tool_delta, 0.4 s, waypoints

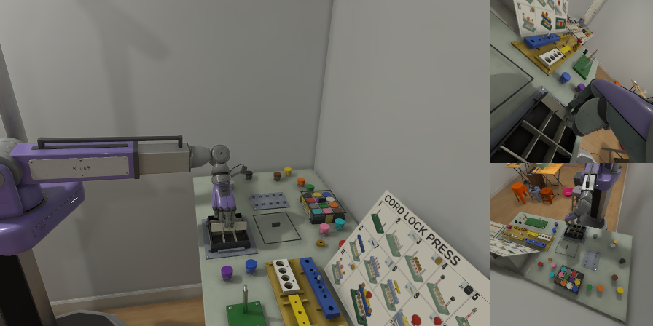R -44 656 905, -1 100 -2, 22 -1 -97, 0, tips 15 40 121, 23 54 121, 6 51 123, -8 29 64, -17 31 56. Base. Camera 1539, 1 43 90, 100 -1 0

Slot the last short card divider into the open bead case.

R500500510498499493501t500516493i498493497m499491495r500500499l501500501 B500500500
